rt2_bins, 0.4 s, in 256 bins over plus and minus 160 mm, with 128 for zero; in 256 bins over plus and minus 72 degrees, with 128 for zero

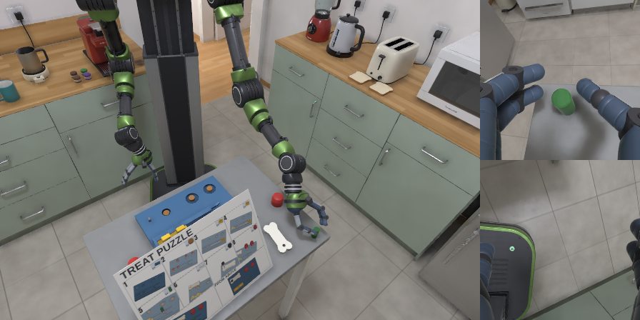R 278 -205 721, 32 -22 -92, 21 -93 29, 126, tips 0 -75 146, 12 74 147, -12 74 147. L 775 436 920, 61 54 -57, 47 -84 -28, 31, tips 0 25 145, 12 -23 146, -12 -23 146. Base. Camera 1286 17 1826, -68 17 -71, 20 98 4

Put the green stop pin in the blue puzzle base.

0 128 128 128 128 128 128 0 128 128 128 128 128 128 128 128 128 126 129 113 128 128 128 192 128 128 128 128 128 128 128 128 128 128 128 128
